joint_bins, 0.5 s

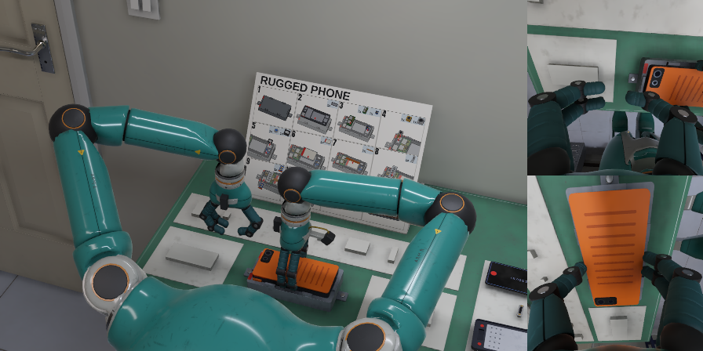R joints 125 45 -76 112 100 -88 -84, 408 0 50, 0 0 -100, -100 1 0, 77, tips 0 -49 145, 12 45 147, -12 45 147. L joints 150 72 -106 121 -65 76 -18, 423 148 97, 0 1 -100, 1 -100 -1, 25, tips 0 22 129, 12 -20 130, -12 -20 131. Torso joints 349. Base. Camera -754 -376 1331, 72 27 -64, 34 -94 -2

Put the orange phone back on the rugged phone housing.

128 128 128 128 128 128 128 181 128 112 129 128 142 128 128 143 128 128 128 128 128 128 128 128 51 128 128 128 128 128 128 128 128 128 128 128 128 128
